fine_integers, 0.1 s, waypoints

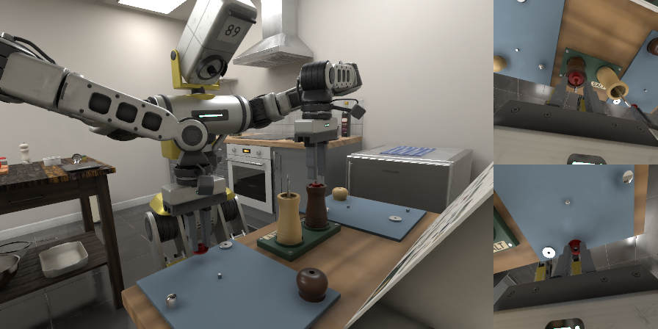R 350 -169 46, 1 0 -100, 4 -100 0, 17. L 407 106 148, 0 0 -100, 20 -98 0, 31. Base. Camera 792 -356 284, -81 56 -19, 58 81 -5
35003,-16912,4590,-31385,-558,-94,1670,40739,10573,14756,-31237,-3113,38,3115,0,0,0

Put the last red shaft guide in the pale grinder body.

35733,-14799,7790,-31319,-2063,-92,1079,40726,10673,17956,-31267,-3124,-43,4015,2,3,3
